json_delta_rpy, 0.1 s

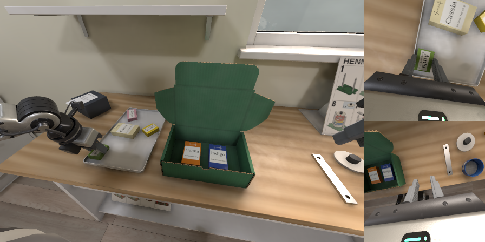R 403 -208 212, 37 8 -93, 20 -98 0, 30. L 310 410 30, 34 6 -94, 18 -98 0, 40. Base. Head 20 39. Camera 121 30 400, 73 27 -62, 35 -94 0

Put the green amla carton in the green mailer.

{"left": {"position": {"x": 0.0, "y": 0.0, "z": 11.8}, "grip": 0.28}}
